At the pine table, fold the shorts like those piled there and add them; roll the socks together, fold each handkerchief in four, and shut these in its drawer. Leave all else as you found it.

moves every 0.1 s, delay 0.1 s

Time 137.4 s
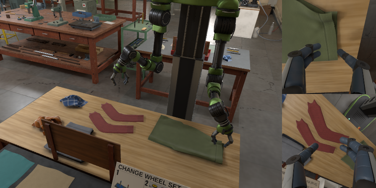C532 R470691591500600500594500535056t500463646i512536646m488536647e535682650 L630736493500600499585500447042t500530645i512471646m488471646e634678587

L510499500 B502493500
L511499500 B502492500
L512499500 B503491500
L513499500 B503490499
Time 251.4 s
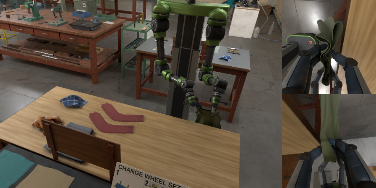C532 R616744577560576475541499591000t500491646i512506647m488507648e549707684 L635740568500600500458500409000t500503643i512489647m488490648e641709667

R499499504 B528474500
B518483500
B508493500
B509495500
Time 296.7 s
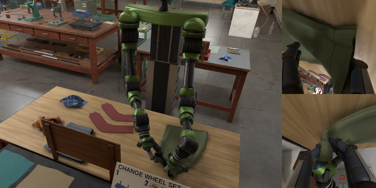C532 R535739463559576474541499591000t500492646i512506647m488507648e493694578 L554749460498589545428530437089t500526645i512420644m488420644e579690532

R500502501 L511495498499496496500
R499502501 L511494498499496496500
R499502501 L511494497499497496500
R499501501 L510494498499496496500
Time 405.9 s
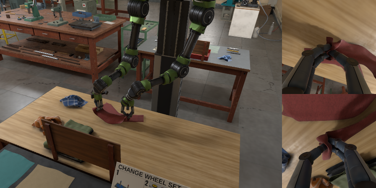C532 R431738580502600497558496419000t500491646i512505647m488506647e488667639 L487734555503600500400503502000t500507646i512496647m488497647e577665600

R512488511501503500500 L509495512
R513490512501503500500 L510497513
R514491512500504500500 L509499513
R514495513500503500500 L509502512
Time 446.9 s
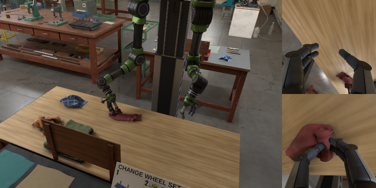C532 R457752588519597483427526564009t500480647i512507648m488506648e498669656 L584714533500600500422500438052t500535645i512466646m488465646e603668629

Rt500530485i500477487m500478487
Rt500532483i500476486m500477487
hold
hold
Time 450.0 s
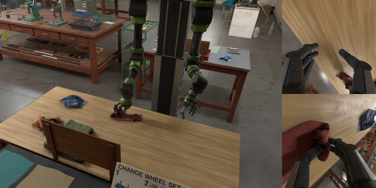C532 R465746583437573528433432530002t500486644i512505647m488505647e499669655 L584714533500600500422500438052t500535645i512466646m488465646e603668629

R508502496505495512500
R507502497504495511500
R506503498503496509500
R505502499502497507500
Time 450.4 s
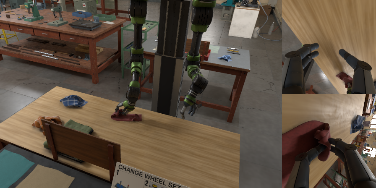C532 R467746582426562527442422522002t500486644i512506647m488505647e500669652 L584714533500600500422500438052t500535645i512466646m488465646e603668629

R504501499502498505500
hold
hold
R500500501
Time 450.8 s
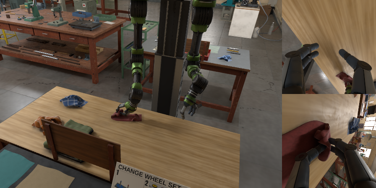C532 R468747581423558527445419519002t500486644i512506647m488505647e500669650 L584714533500600500422500438052t500535645i512466646m488465646e603668629

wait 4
R499500501
hold
hold
hold
R502500500498500495500t500526486m500477487
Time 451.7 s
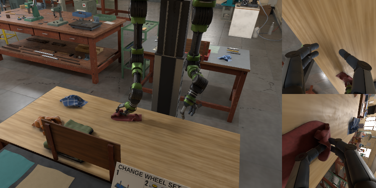C532 R467747581423558527445419519002t500486644i512506647m488505647e500669650 L584714533500600500422500438052t500535645i512466646m488465646e603668629

R503501500496500489500t500517492i500487492m500488492
R504502500494500484500t500498499i500508498m500509498
R505502499494500483500t500484501i500521499m500521499
R505502499494500483500t500481502i500524499m500525500
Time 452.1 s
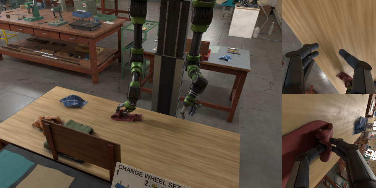C532 R469748581434571523433430524013t500483644i512513646m488513646e499669654 L584714533500600500422500438052t500535645i512466646m488465646e603668629

R505502499494500483500t500482502i500521500m500521500
R505501499494500483500t500493501i500509500m500510500
R506500499494500483500m500502500
R506500499494500483500i500499500
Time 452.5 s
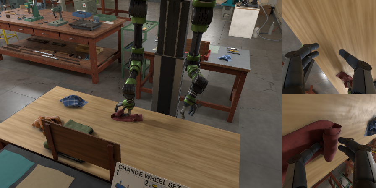C532 R471749580450585518420447528046t500468645i512532646m488532646e500669657 L584714533500600500422500438052t500535645i512466646m488465646e603668629

R505500499494500483500
R505500499494500483500
R505501499494500483500
R505501499494500483500
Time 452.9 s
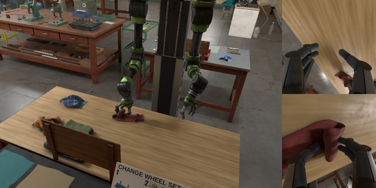C532 R473749579468594511411466532046t500468646i512531646m488531646e500669658 L584714533500600500422500438052t500535645i512466646m488465646e603668629

R505500499495500483500
R505499499495500483500
R504498499495500484500
R503495500496500489500
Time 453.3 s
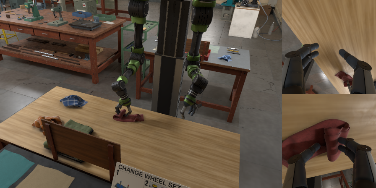C532 R476749578488599505407487533046t500468646i512531646m488531646e500669658 L584714533500600500422500438052t500535645i512466646m488465646e603668629

R501491501
R501485501
R500480501
R498477502500500498500
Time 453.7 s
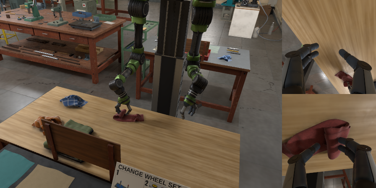C532 R476745578493600503406492533046t500468646i512531646m488531646e500669658 L584714533500600500422500438052t500535645i512466646m488465646e603668629

R495477503499500497500
R490479504498500496500
R487482505498500495500
R486486506499500496500
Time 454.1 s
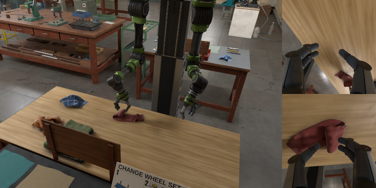C532 R473738579497600501406497533046t500468646i512531646m488531646e501669659 L584714533500600500422500438052t500535645i512466646m488465646e603668629

R488490505499500497500
R493494504
R496497502500500499500
R499499501
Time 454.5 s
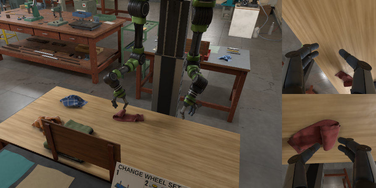C532 R470735580500600500406500533046t500468646i512531646m488531646e501669658 L584714533500600500422500438052t500535645i512466646m488465646e603668629

hold
hold
R498501502499501499500t500502499i500499500m500499500
R494503504499503497500t500507498i500496499m500495499
R491508505498506495500t500503500i500499500m500498500
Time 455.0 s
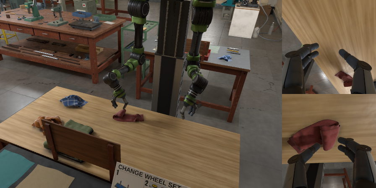C532 R470735580501600499406501534044t500469645i512531646m488530646e500669658 L584714533500600500422500438052t500535645i512466646m488465646e603668629

R488512506497507494500t500506499i500495499m500495499
R489517506497508493500t500497501i500500501m500501501
R491519505497508493500
R495521503498506494500
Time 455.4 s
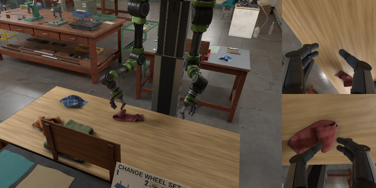C532 R466740582509600496410509542038t500472645i512528646m488527646e499669657 L584714533500600500422500438052t500535645i512466646m488465646e603668629

R498521502498504497500m500501500
R500522501
R500521501
R500517501
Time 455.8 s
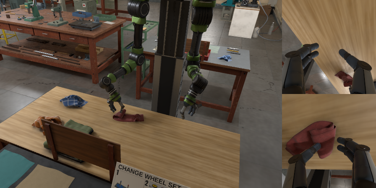C532 R465748583512599494412514546042t500470645i512529647m488529647e498669655 L584714533500600500422500438052t500535645i512466646m488465646e603668629

R500513501500500500500
hold
hold
hold
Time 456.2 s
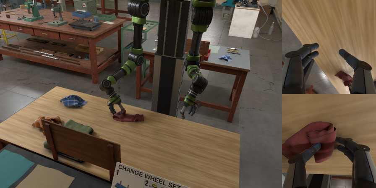C532 R465751582513599493412514546042t500470645i512529647m488529647e497669654 L584714533500600500422500438052t500535645i512466646m488465646e603668629

hold
R502502501500500500500t500504500i500495500m500495500
R503502500
R504502500500500499500t500504500i500495500m500495500
R504502499t500504500i500495500m500495500
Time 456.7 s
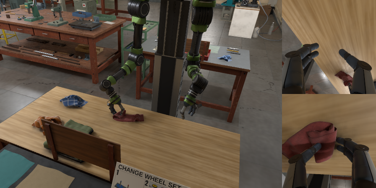C532 R466752582513599493412515545036t500472645i512525647m488525647e497669654 L584714533500600500422500438052t500535645i512466646m488465646e603668629

R504502499499500499500t500504501i500495500m500495500
R505502499499500499500t500504501i500495500m500495500
R505503500499500498500t500504501i500494500m500495500
R504503500499500498500t500504500i500494500m500495500
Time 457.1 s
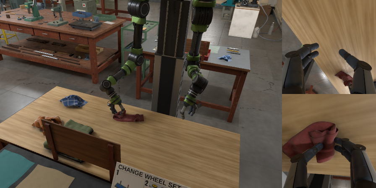C532 R467752581515598492412517545026t500477645i512520647m488520647e497669654 L584714533500600500422500438052t500535645i512466646m488465646e603668629

R504503499499500498500t500504500i500494500m500495500
R504503499499500497500t500504501i500494500m500495500
R504503499498500496500t500504501i500494500m500495500
R504503500498501496500t500503501i500494500m500494500
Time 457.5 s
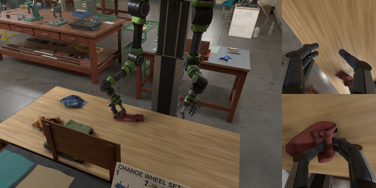C532 R468752581519598490413521545015t500482645i512514647m488515647e496669653 L584714533500600500422500438052t500535645i512466646m488465646e603668629

R503503500498501497500t500504500i500493499m500494499
Rt500499500i500493499m500494499
R502503501t500499500i500492499m500493499
hold
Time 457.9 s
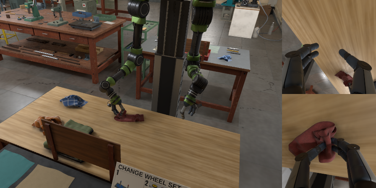C532 R469752581522597488414525545010t500483645i512510648m488511647e496669653 L584714533500600500422500438052t500535645i512466646m488465646e603668629

Ri500492499m500494500
Rt500501500i500492498m500494499
Rt500501500m500493499
Rt500501500i500496498m500492499
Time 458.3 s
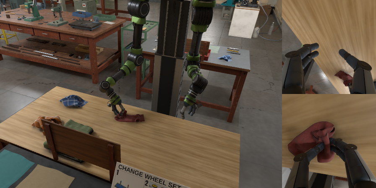C532 R469752580522597487414526545009t500481646i512506648m488507648e496669653 L584714533500600500422500438052t500535645i512466646m488465646e603668629

Rt500511496i500489495m500490495
Rt500523490i500481490m500483490
Rt500530484i500475486m500477486
Rm500478487
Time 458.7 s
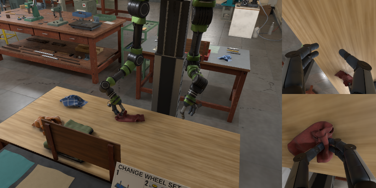C532 R469752580522597487414526545004t500482644i512503647m488504646e496669653 L584714533500600500422500438052t500535645i512466646m488465646e603668629

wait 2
R502501501501499501500t500528486
R502500501502499503500
R503499501503499505500
R503497501504499507500
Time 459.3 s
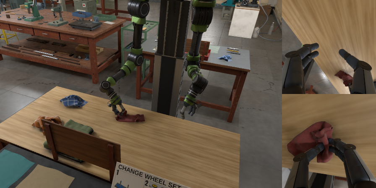C532 R469751580520597489413523545004t500482644i512503647m488504646e497669653 L584714533500600500422500438052t500535645i512466646m488465646e603668629

R503495501505498509500
R504493501506498511500
R505492500506498513500
R505492500506497515500
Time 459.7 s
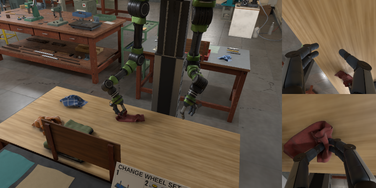C532 R470749580508600496410509544004t500482644i512503647m488504646e499669656 L584714533500600500422500438052t500535645i512466646m488465646e603668629

R505492499506496516500
R506492499506495516500
R507492498506495515500
R507493499506494515500
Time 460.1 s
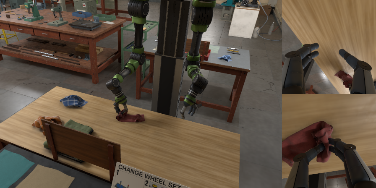C532 R471747580489599504408489539004t500483644i512504647m488504647e501669659 L584714533500600500422500438052t500535645i512466646m488465646e603668629

R508494499506494515500
R508495499505494516500
R508497499505494516500
R508498499504494515500
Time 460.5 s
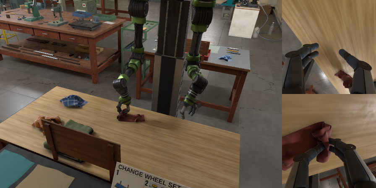C532 R473745579470595509410469530004t500483644i512504647m488504647e501669660 L584714533500600500422500438052t500535645i512466646m488465646e603668629

R507499499504494515500m500478487
R507500499504494515500
R507501499504493516500
R508501499503493516500
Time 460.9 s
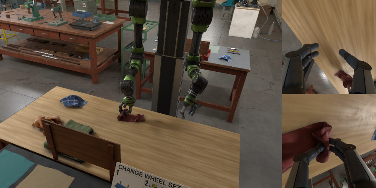C532 R475745579453587512415451522003t500484644i512504647m488505647e500669659 L584714533500600500422500438052t500535645i512466646m488465646e603668629

R508501499503493516500
R508502500503494516500
R508502500503494516500
R509502499503494515500
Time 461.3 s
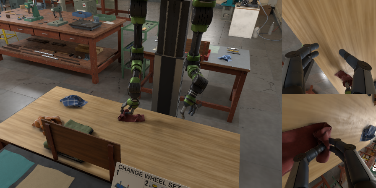C532 R477746578436576511425435513003t500484643i512504648m488505647e500669658 L584714533500600500422500438052t500535645i512466646m488465646e603668629

R509502499502494514500
R509502499501494513500
R508503500501494511500
R507502500501495509500
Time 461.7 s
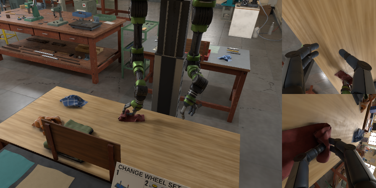C532 R480746578424564507436423506003t500485643i512505648m488505647e500669656 L584714533500600500422500438052t500535645i512466646m488465646e603668629

R505502500501497507500
R504501500500498505500
R503501500500499503500
hold
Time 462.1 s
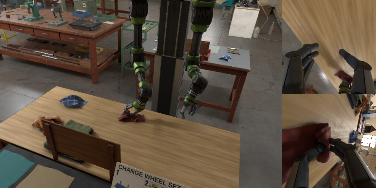C532 R482747577419559505441419504003t500485643i512505648m488505647e500669654 L584715533500600500422500438052t500535645i512466646m488465646e603668629

hold
hold
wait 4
R502500501499499494500t500524488i500476486m500478487
R503501501499499488500t500514494i500489492m500490493
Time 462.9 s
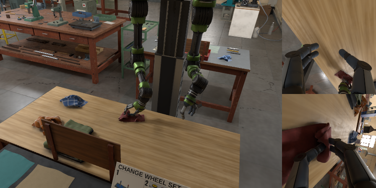C532 R482747577419559505441419504003t500485643i512505648m488505647e500669654 L584715533500600500422500438052t500535645i512466646m488465646e603668629

R504502501499500484500t500496500i500511498m500511498
R505502500499500483500t500485503i500520499m500521500
R505502500499500482500t500482503i500525500m500525500
R505502500499500482500t500484502i500521500
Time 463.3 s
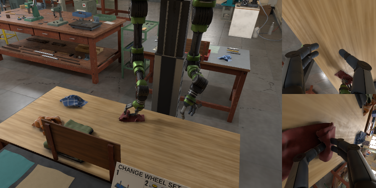C532 R484748577431573504427431505023t500477645i512517646m488518646e499669658 L584714533500600500422500438052t500535645i512466646m488465646e603668629

R505501500499500482500t500494500i500510500m500509500
R506500501499500482500m500502500
R506500501499500482500i500499500m500499500
R506500501499500482500
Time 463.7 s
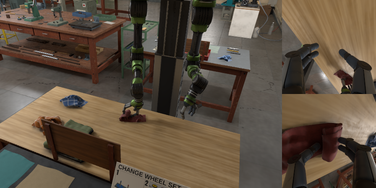C532 R486749577449586503414449505046t500468645i512531647m488531647e500669660 L584715533500600500422500438052t500535645i512466646m488465646e603668629

R505501501499500482500
R505501501499500482500
R505501500499500482500
R505500500499500482500
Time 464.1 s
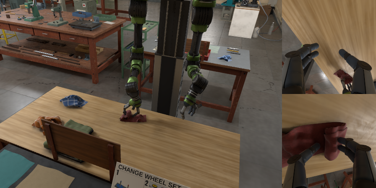C532 R488749577469595501405469506046t500468645i512531647m488531647e500669660 L584714533500600500422500438052t500535645i512466646m488465646e603668629

R505499501500500483500
R505498501500500484500
R503495501500500488500
R502491501
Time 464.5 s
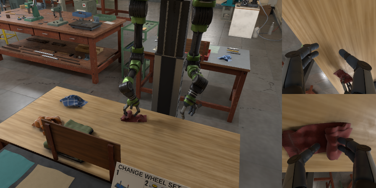C532 R491749577489599501401489506046t500468645i512531647m488531647e500669658 L584714533500600500422500438052t500535645i512466646m488465646e603668629

R501485501
R500480501
R497477501500500498500
R494477501500500497500
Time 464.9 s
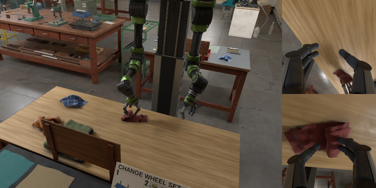C532 R491744577492600500400492506046t500468645i512531647m488531647e500669659 L584714533500600500422500438052t500535645i512466646m488465646e603668629

R489479501500500496500
R486482502500500495500
R485486502500500495500
R487490502
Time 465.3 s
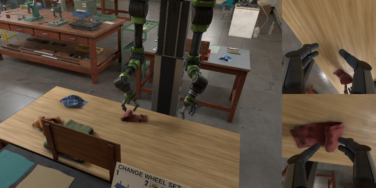C532 R487737577498600500400498506046t500468645i512531647m488531647e500669658 L584714533500600500422500438052t500535645i512466646m488465646e603668629

R492494501500500498500
hold
hold
hold
